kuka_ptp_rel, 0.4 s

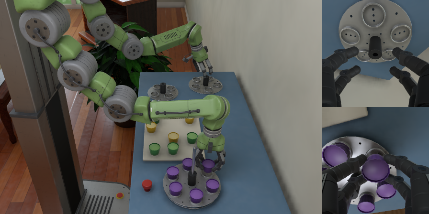R joints 1 26 10 63 138 123 142, 592 -205 74, 0 0 -100, 100 -9 0, 26, tips 19 -20 146, 18 21 146, -18 21 146, -18 -20 146. L joints 28 12 23 67 149 99 61, 571 460 91, 30 17 -94, -49 87 0, 54, tips 19 35 147, 18 -35 147, -18 -34 147, -18 34 147. Torso joints 813. Base. Camera 518 -1054 919, -9 81 -58, 99 12 0

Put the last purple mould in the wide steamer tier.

R: PTP_REL {A1 0.07, A2 0.99, A3 -2.49, A4 -1.92, A5 2.97, A6 -5.22, A7 2.89}
R: GRIP(10.5)
L: GRIP(53.5)
